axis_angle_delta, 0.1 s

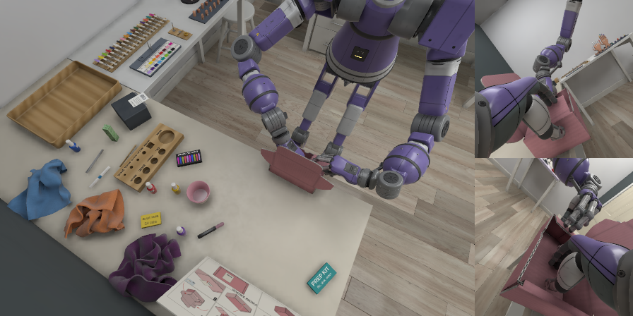R 471 -42 799, 18 2 -98, 12 99 5, 27, tips 15 26 124, 24 68 126, 7 68 125, -10 40 66. L 443 66 851, -1 -56 -83, 0 83 -56, 53, tips 15 -14 124, 24 -81 125, 6 -83 125, -10 -40 66. Base. Camera 958 24 1700, -41 -26 -88, -51 86 -2

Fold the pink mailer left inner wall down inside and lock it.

right position: -0.3 -0.7 -1.7; rotation: -0.66 0.75 -0.10 0.9; gripper: 4.1; thumb: 0.4 -1.3 0.2; index: -0.1 0.0 0.0; middle: 0.0 0.0 0.0; ring: 0.0 0.0 0.0
left position: 0.2 -0.2 -0.5; rotation: 1.00 -0.05 0.00 8.2; gripper: 4.8; thumb: 0.0 -0.1 0.0; index: 0.0 0.3 0.0; middle: 0.0 0.5 0.0; ring: 0.0 0.0 0.0
base: 0.0 0.0 0.0
